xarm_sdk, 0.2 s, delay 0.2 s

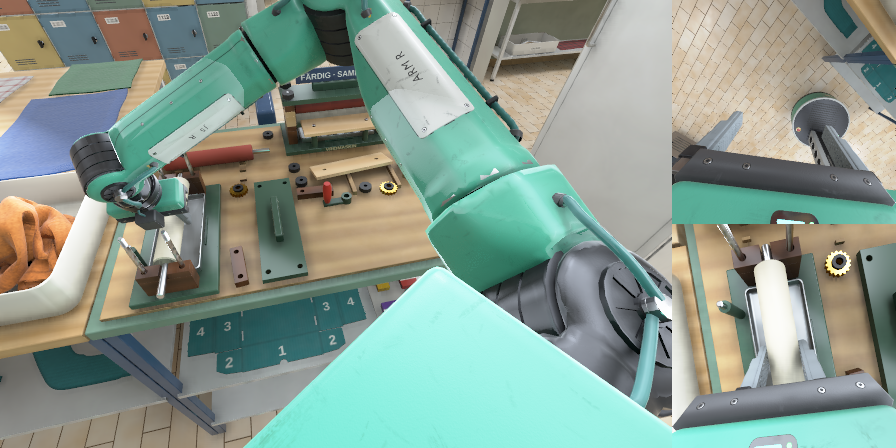R 645 -129 70, 33 -25 -91, -53 -85 4, 39. L 441 455 300, 0 0 -100, 0 -100 0, 110. Base. Head -44 47. Camera 110 -54 534, 49 -47 -73, -69 -72 0
right.set_servo_cartesian([645.2, -128.8, 70.1, 177.6, -24.0, -31.0])
right.set_gripper_position(304)
left.set_servo_cartesian([440.8, 455.0, 300.1, 179.9, 0.0, 0.1])
left.set_gripper_position(850)
base.move(0.0, 0.0, 0.0)
head.move(-43.6, 47.2)

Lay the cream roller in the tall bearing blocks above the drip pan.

right.set_servo_cartesian([650.3, -127.4, 69.3, 177.9, -24.0, -30.2])
right.set_gripper_position(228)
left.set_servo_cartesian([441.8, 455.3, 299.6, 179.9, 0.1, 0.1])
base.move(0.1, 0.1, 0.0)
